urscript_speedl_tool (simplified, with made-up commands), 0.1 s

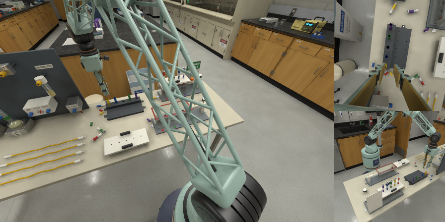R -411 505 696, 2 100 -2, 33 -2 -94, 33. Base. Camera 682, 0 71 70, 100 0 0

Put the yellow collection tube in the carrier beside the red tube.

speedl(in_tool([-0.038, -0.035, 0.125, 0.00, 0.00, 0.00]), a=5)
rq_move(206)
set_base([0.000, 0.000, 0.00])
